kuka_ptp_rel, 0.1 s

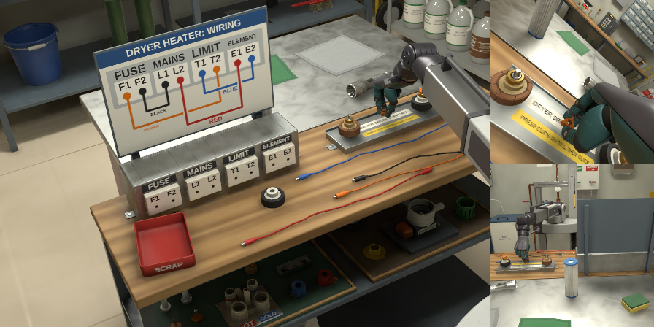R joints 13 94 191 10 -59 -15, 812 -130 58, -1 1 -100, 100 1 -1, 8, tips 15 36 122, 25 60 122, 6 57 122, -8 28 64, -17 31 56. Torso joints 539. Base. Camera -478 804 1000, 77 -30 -57, -42 -90 -9

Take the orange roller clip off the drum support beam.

PTP_REL {A1 0.00, A2 -0.52, A3 -0.4, A4 0.06, A5 0.51, A6 -0.10}
GRIP(0.0)
SET_thumb({thumb_x -0.5, thumb_y -3.0, thumb_z 2.0})
SET_index({index_x 0.5, index_y 1.5, index_z 0.5})
SET_middle({middle_x 0.2, middle_y 2.0, middle_z 1.0})
